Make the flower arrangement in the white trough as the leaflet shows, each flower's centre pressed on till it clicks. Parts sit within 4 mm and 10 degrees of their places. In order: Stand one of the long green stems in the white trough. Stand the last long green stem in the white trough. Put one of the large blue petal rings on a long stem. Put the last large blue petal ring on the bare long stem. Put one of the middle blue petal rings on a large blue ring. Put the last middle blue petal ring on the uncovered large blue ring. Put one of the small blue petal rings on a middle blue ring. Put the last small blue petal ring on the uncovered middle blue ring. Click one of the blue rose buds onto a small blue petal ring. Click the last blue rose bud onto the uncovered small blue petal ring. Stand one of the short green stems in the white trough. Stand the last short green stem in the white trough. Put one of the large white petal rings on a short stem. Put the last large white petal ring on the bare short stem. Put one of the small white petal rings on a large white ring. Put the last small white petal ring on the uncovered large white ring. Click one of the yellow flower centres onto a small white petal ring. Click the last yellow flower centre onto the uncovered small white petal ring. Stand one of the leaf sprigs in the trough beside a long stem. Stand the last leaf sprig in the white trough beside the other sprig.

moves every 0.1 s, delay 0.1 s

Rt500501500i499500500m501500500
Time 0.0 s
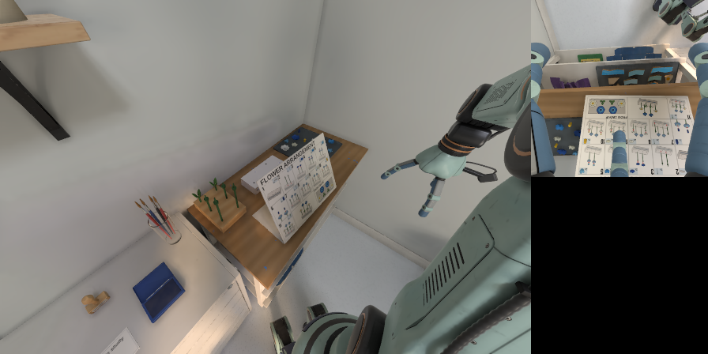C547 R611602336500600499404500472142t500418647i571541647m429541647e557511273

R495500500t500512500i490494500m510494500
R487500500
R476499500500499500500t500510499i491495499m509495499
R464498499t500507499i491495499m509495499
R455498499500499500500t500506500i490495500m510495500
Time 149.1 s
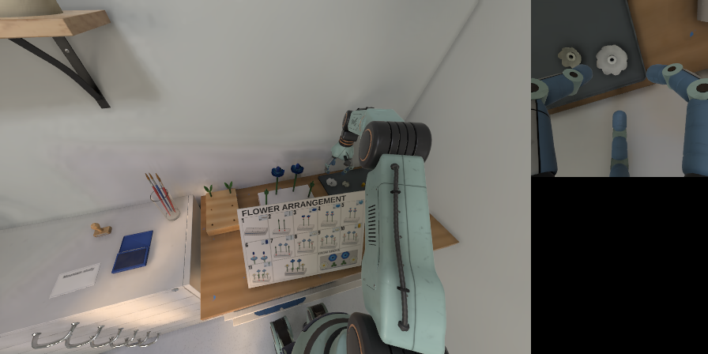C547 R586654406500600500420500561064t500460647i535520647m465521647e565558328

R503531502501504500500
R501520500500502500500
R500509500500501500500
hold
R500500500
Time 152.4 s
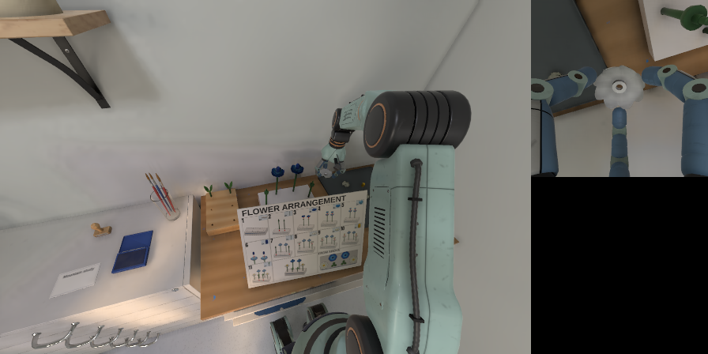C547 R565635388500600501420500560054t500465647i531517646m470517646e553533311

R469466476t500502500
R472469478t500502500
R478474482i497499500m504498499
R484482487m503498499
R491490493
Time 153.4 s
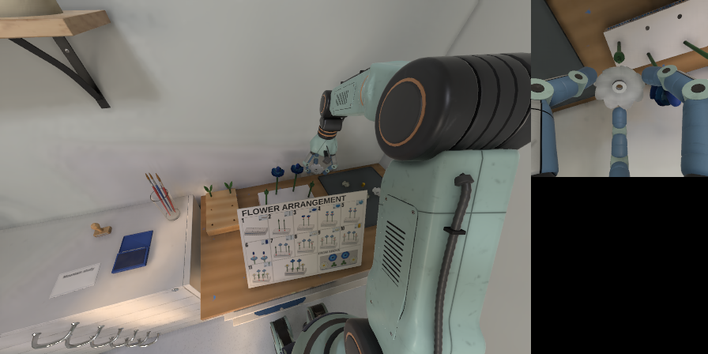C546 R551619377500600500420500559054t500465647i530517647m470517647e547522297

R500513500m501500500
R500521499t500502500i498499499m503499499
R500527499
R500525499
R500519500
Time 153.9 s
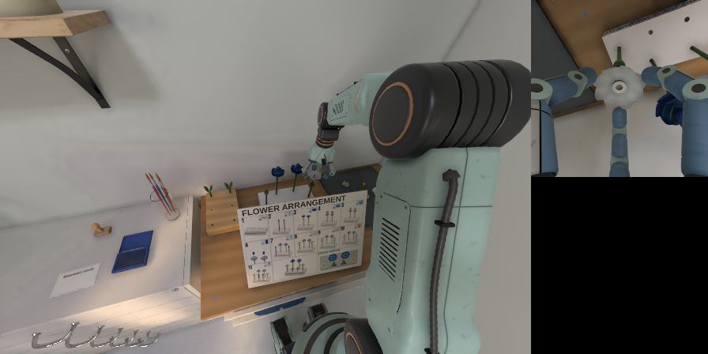C547 R551630377500600500420500559053t500465646i530517646m470517647e547524300

R500514500
R500512500
R500509500
hold
hold
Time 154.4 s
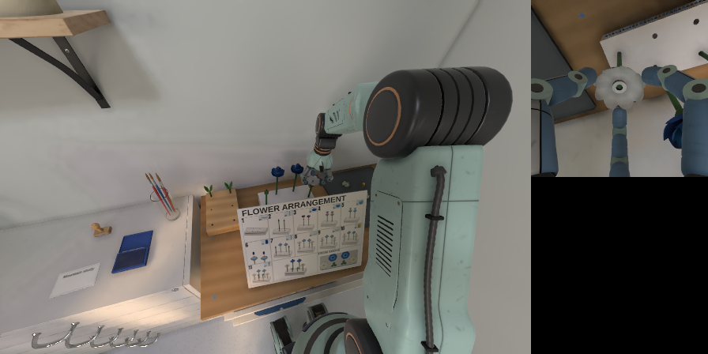C547 R551636377500600500420500559053t500465646i530517646m470517646e547526303

hold
R500500500
R500501500
R500502500
R500502500
hold
R500501500
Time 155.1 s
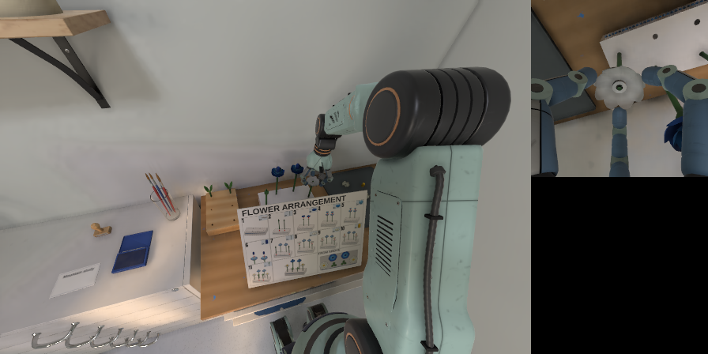C547 R551636377500600500420500559053t500465646i530517646m470517646e547526303

R500502500
hold
R500501500
R500501500
R500502500
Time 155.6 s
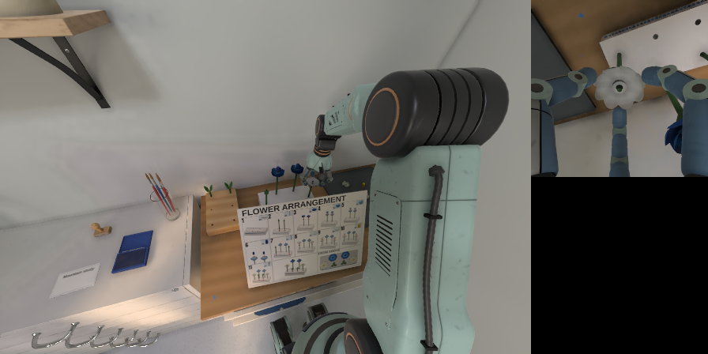C546 R551637377500600500420500559053t500465646i530517646m470517646e547526303

R500504500
R500504500
R500504500
R500503499
hold
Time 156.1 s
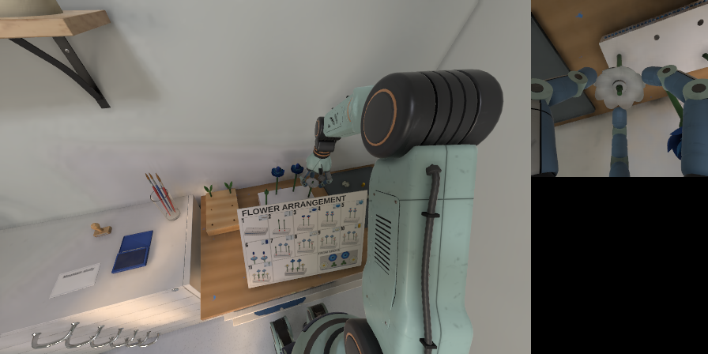C547 R551639377500600500420500559053t500465646i530517646m470517646e547527304

hold
hold
Rt500501500i499499500m501499500
Rt500501500i499500500m501500500
Rt500498500i502501500m498501500
Rt500497500i502502500m498501500
Rm498501500
Ri501501500
Rm499501500
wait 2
R500493500t500497500i503502500m498501500
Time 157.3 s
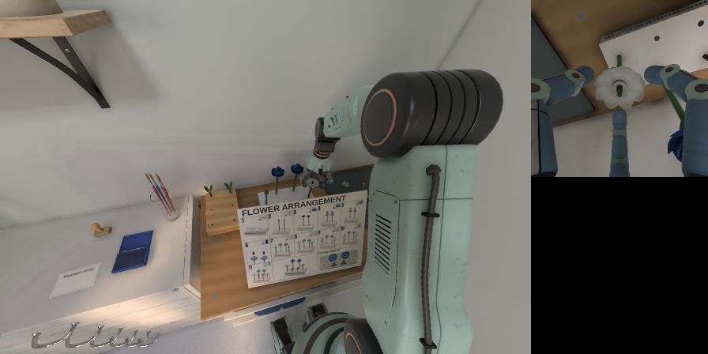C547 R551639377500600500420500559059t500462646i533519646m467519647e547527304

R501483500
R503472500t500498500i502501500m498501500
R507465501
R519471503500502500500
R531485505500504500500
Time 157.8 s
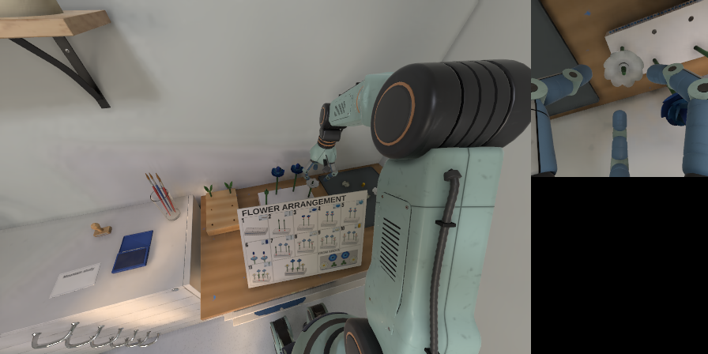C546 R555625377500600500420500560064t500460646i535520646m465520647e549523299

R540503507500506500500
R545516508499507500500
R547522508499507500500
R546523508500507499500
R546523507501507499500
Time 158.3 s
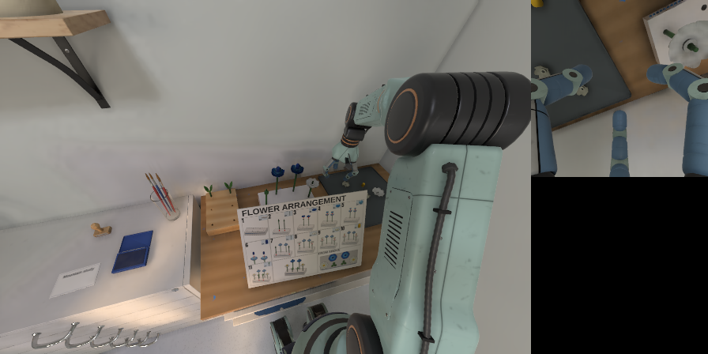C547 R579633381500600499428500570064t500460646i535520646m465520647e558529306

R546522507501506500500
R547523507500506500500
R545522508500507499500
R545522508501507499500
R545522507501507499500
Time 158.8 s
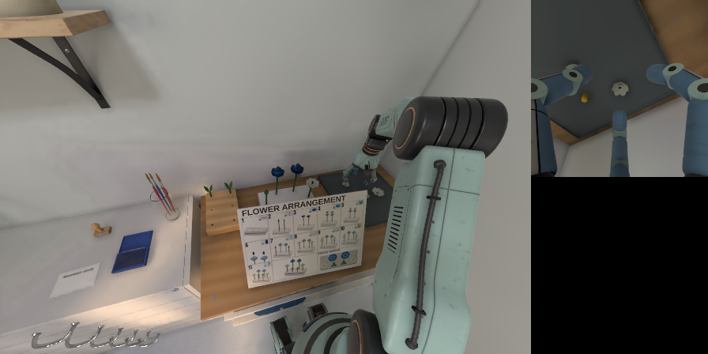C547 R604645385499600500438500578064t500460646i535520646m465520647e572541315

R545522507500506499500
R546523508500506499500
R546523508501507500500
R545522507501507500500
R543521506501506499500
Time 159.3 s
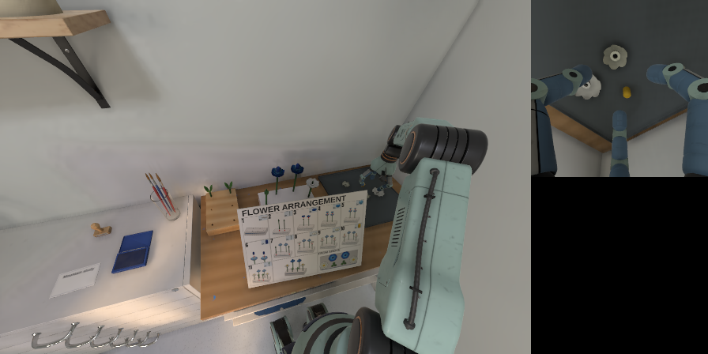C547 R629657388499600500448500586064t500460646i535520646m465520647e587558321

R538519506501505499500
R527513505500504499500
R517508503500503499500
R508504501
hold
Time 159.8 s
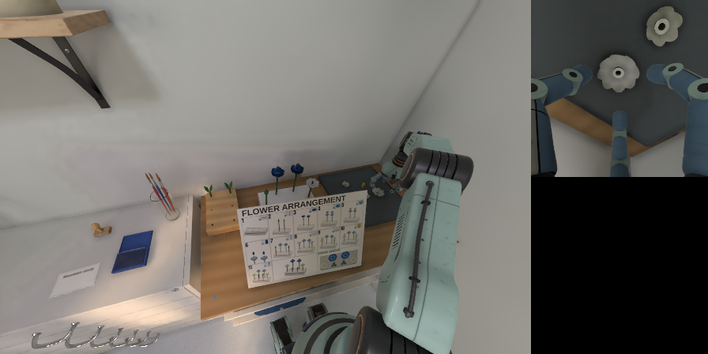C547 R642664390500600500454500589064t500460646i535520646m465520647e595572323

R500500500
hold
R500501500
R500505500
R500510501
R500515501
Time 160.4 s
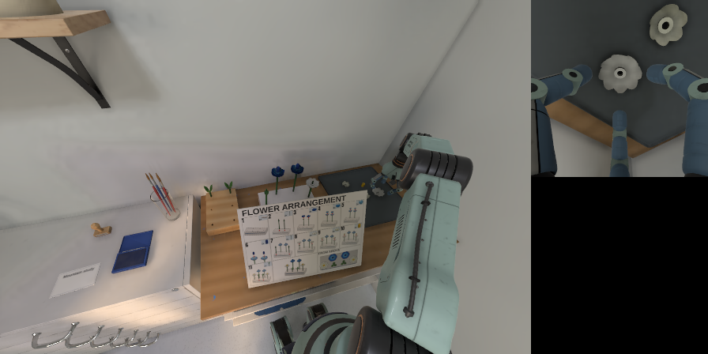C546 R643666390500600500454500589064t500460646i535520646m465520647e595573324

R500518501
R500516500
R499510500
R499505500
R500502500
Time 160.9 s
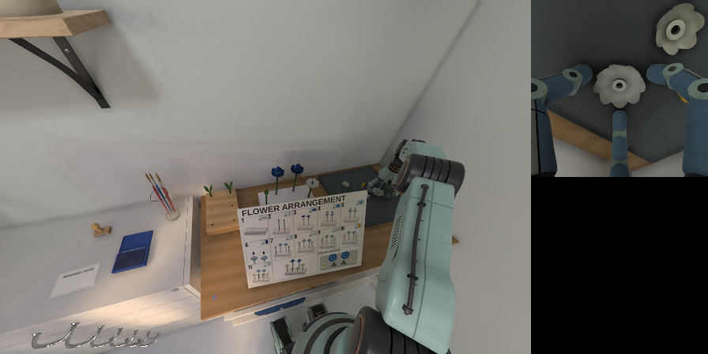C546 R642673391500600500454500589064t500460646i535520646m465520647e596577324

hold
hold
Rt500505500i496498500m504497500
hold
Rt500505500i496498500m504497500
Ri497498499m503498499
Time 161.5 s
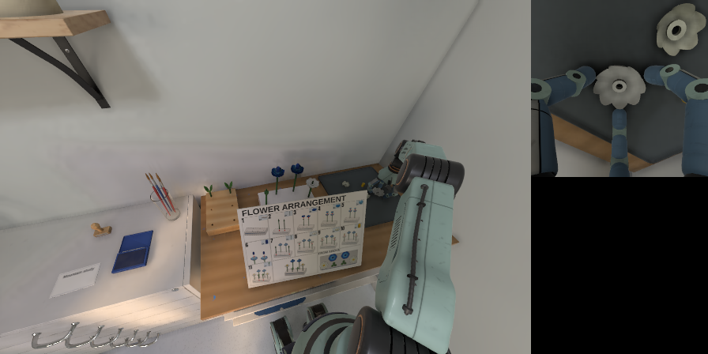C547 R642673391500600500454500589056t500465646i532518646m469518647e596577324

R500498500t500500501i499500500m501500500
R500491500t500502500i498499500m503499500
R499483499
R492472497500499500500t500503499i497498499m504498499
R482466495500498501500t500502499m503498499
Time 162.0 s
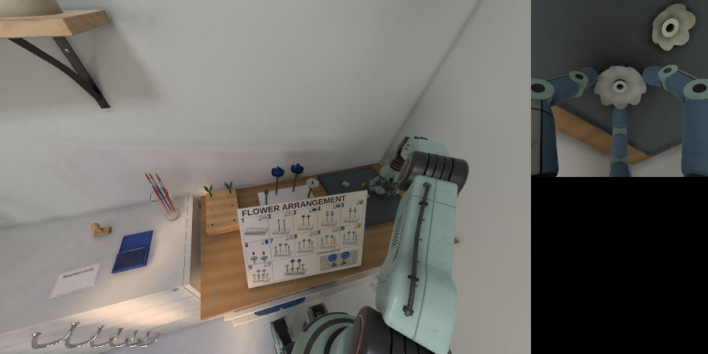C547 R641666390500600500453500588054t500466647i531518646m470518647e594571323

R468469492500496501500i498499500
R457476488499493500500t500501500m502499500
R452479487499492500500i497499500
R451480487500493500500t500502499i496498499m503498499
R451480487500493500500t500502499i497499499
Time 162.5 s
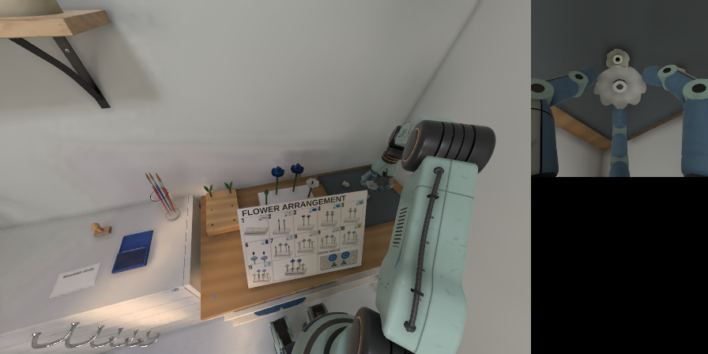C547 R619652384501600501444500583053t500466647i531518647m470517647e580547317

R450480487499493501500m502499499
R450480487499493501500
R452480488499493501500t500502500m503499499
R452480487499493501500m504498499
R452480487499493500500i497498499
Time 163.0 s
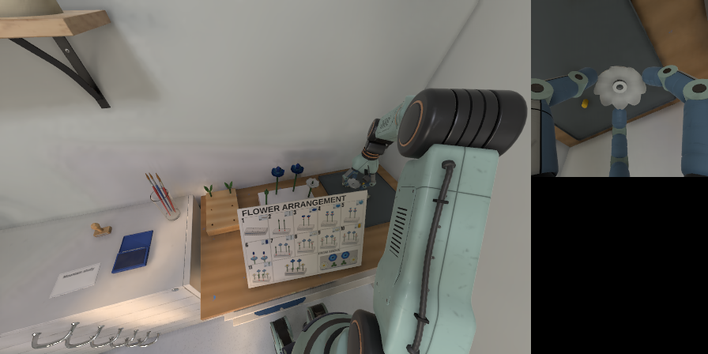C546 R592641377500600501433500574053t500466646i530518646m470517646e564532308

R450479487499493500500
R451480487499493501500
R452480488500493501500
R451480488500493501500
R450480487499493501500
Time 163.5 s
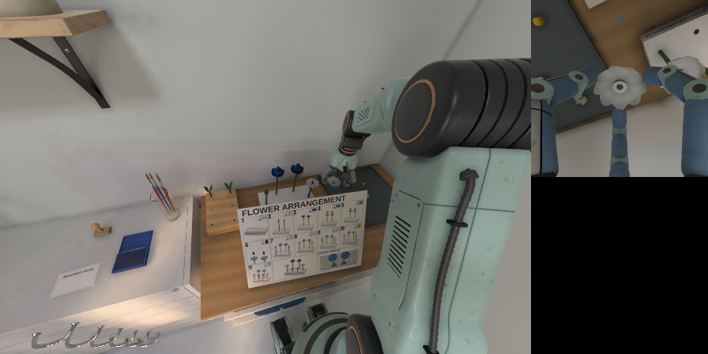C547 R564629371500600501423500564053t500466647i530517646m470517646e551521296

R451480487499493501500
R451480487499493501500
R452480487499493501500
R451480488500493501500
R450479487500493500500
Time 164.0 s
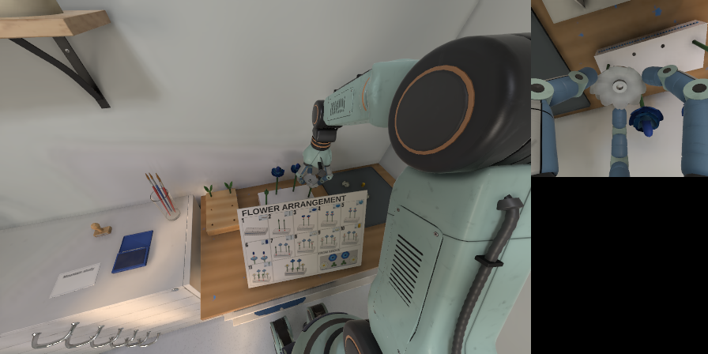C547 R537618364500600500416500554053t500466647i530517646m470517646e544516285

R451480487499493500500
R451481488499492501500
R452487492500491501500
R453494498500490501500
R462509508499491501500
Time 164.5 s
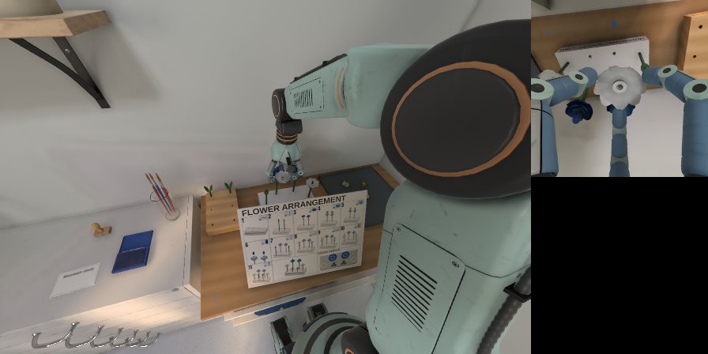C546 R511610359501600500408501540053t500466647i530517646m470517646e538515282

R471521516500493501500
R484522516500495501500
R494516512500497501500
R499509506
hold
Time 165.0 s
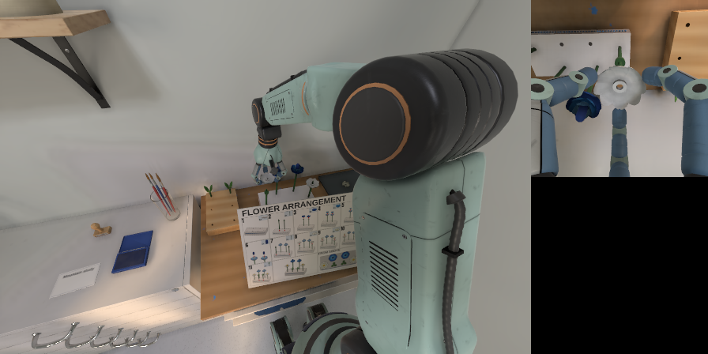C547 R502619365500600500405500532053t500466647i530517646m470517646e533520291

R500500500
hold
R500501500
R500506501
R499512502
R499520503
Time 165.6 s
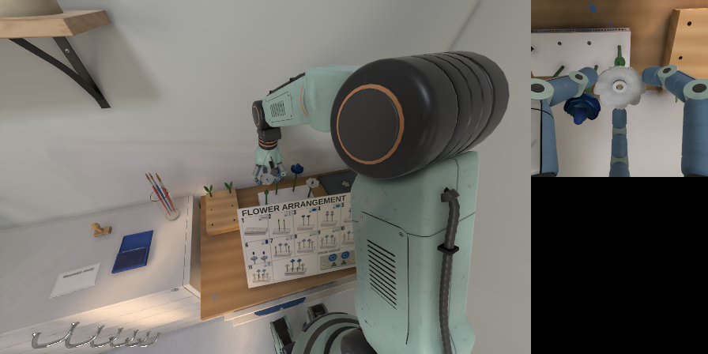C546 R502622366500600500405500532053t500466647i530517646m470517646e532521293

R499525504
R499521503
R499517501
R500513500
R500511500
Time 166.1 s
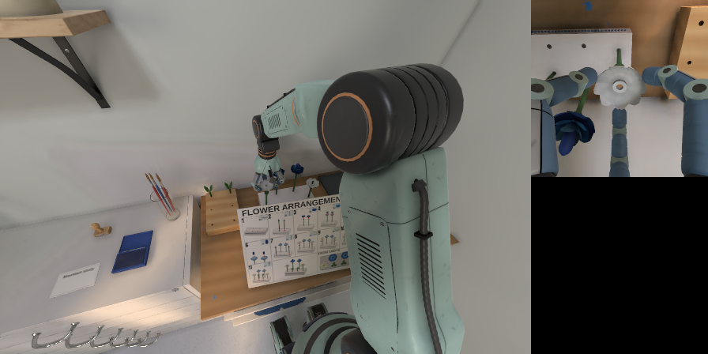C546 R502632367500600500405500532053t500466647i530517646m470517646e530525297

R500510501
R500508501
R500505500
hold
hold
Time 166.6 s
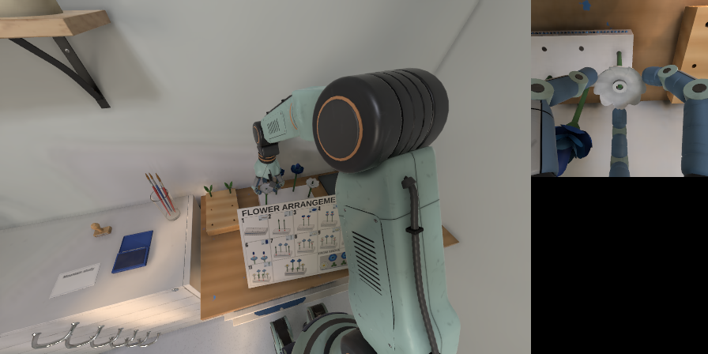C547 R502636367500600500405500532053t500466647i530517646m470517646e530526299

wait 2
R500501499
hold
R500501500
R500502500
hold
R500501500
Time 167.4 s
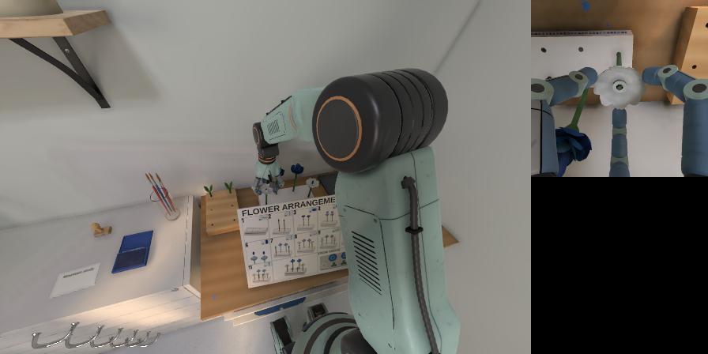C547 R502637366500600500405500532053t500466647i530517646m470517646e530526299

R501501500
R501502500
R500502500
R499502500
R500503500
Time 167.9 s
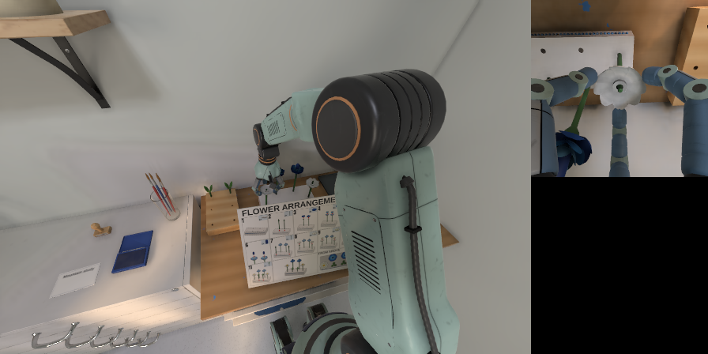C547 R502637366500600500405500532053t500466647i530517646m470517646e530526299

R500504500
R500504500
R500503500
hold
R500500500
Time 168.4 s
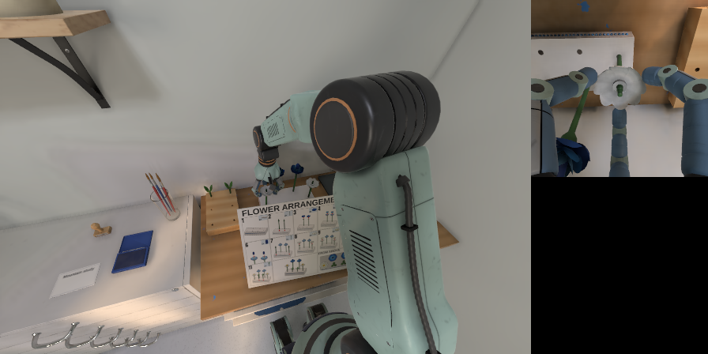C546 R502639366500600500405500532053t500466647i530517646m470517646e529527300

hold
Ri496500500
hold
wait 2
Ri497498499m503499500
Rt500501500i499499500m501499500
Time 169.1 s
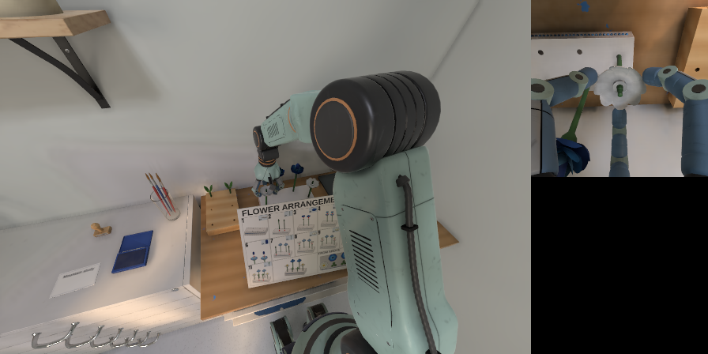C546 R502639366500600500405500532053t500466647i530518647m470517646e529527300

Rt500499500i501500500m499500500
Rt500497500i502502500m498501500
Rt500497500i503502500m498502500
hold
Rt500498500
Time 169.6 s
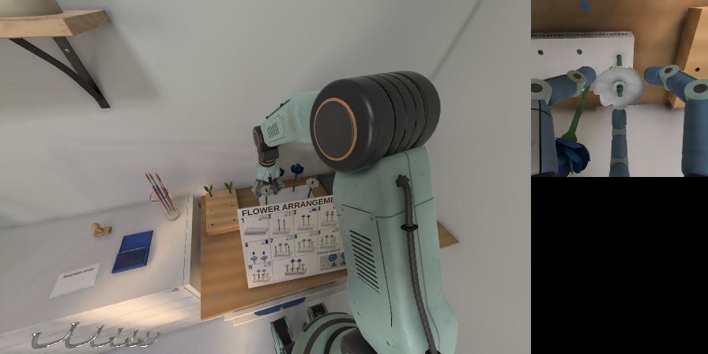C547 R502639366500600500405500532060t500462647i533520647m468519647e529527300

Rt500499500
Rm499500500
Ri500499500
hold
Rt500503500i498498500m502499500
R500494500t500505500i496497500m504498500
R500485500t500505500i495498500m504498500
R500472500t500501500i498499500m501499500
R501459499t500503499i497498499m503498499
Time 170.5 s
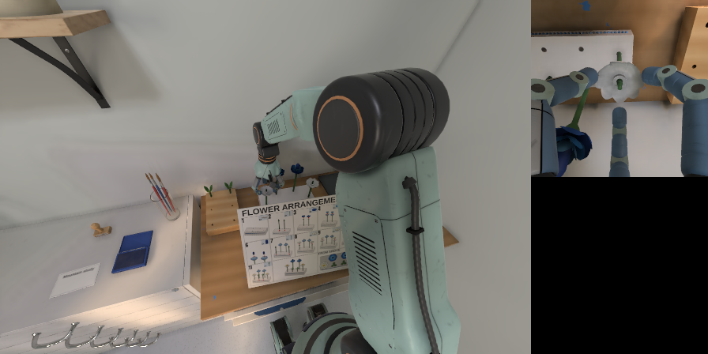C547 R502632367500600500405500532051t500467647i529517647m470517647e531524297

R504451500t500501500i499499500m501500500
R508448502t500502499i497498499m503499499
R518453507t500502500m502499500
R530462512500501500500t500500501i499500500m500499500
R540479515500506500500t500501500i498499500m501499500
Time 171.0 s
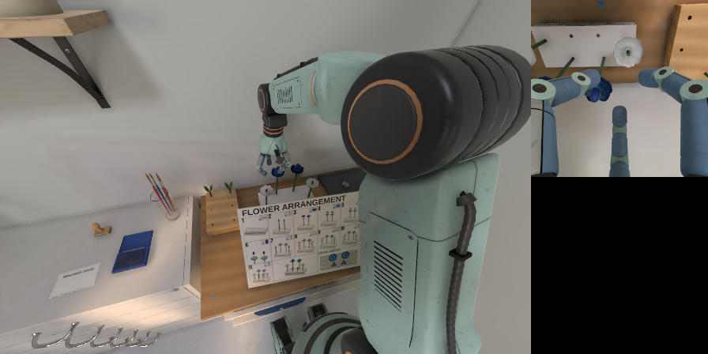C546 R510607370499600501405499532046t500469646i527515646m473516646e536519290

R546496517499511499500t500499500i501501501m500500501
R549509519499513499500
R547518518500511500500
R547521518501509499500
R547521518501508499500
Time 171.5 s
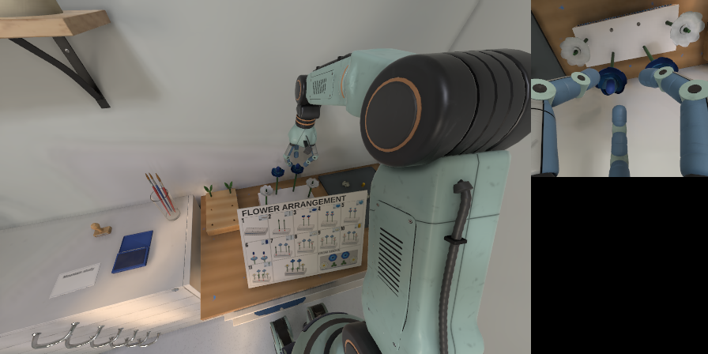C547 R536612379499600500414500551047t500468646i527516647m473516647e543522296

R547521518500508499500
R548522518500509499500
R548522518500509500500
R548522518501509500500
R547522518501508499500
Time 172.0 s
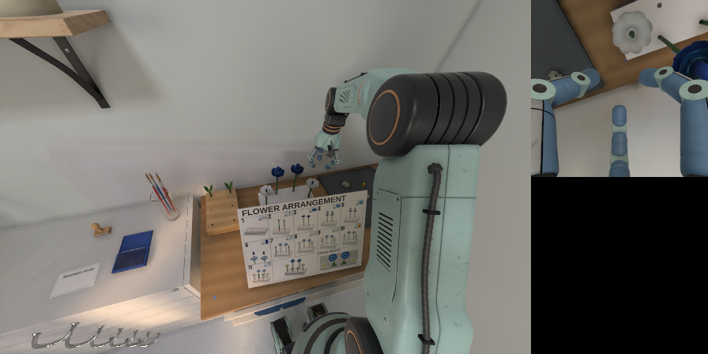C547 R562624388499600500423500564047t500468646i527516647m473516647e552530307

R546522517500508499500
R547522518500508499500
R548522518501509499500
R546523517501510500500
R545525517501512500500
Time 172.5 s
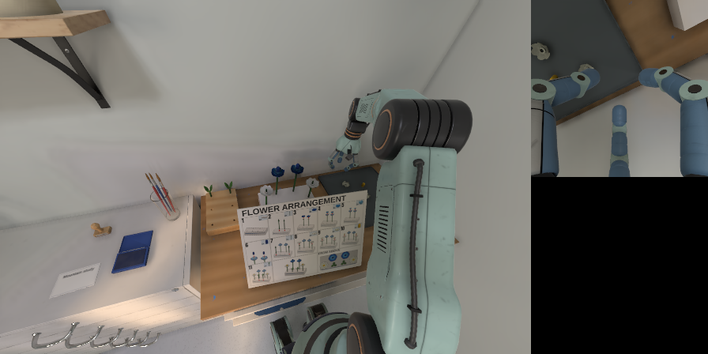C546 R588636398499600499435500576047t500468646i527516647m473516647e565544319

R541531516501511499500
R534537514501509499500
R526542510500507499500
R517545507500507500500
R509537504501505500500
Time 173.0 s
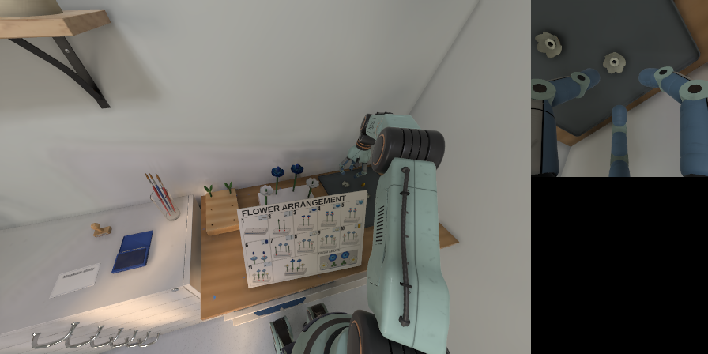C547 R605657404499600499449501586047t500468646i527516647m473516647e575563328

R503525502501504499500
R500513500
hold
hold
hold
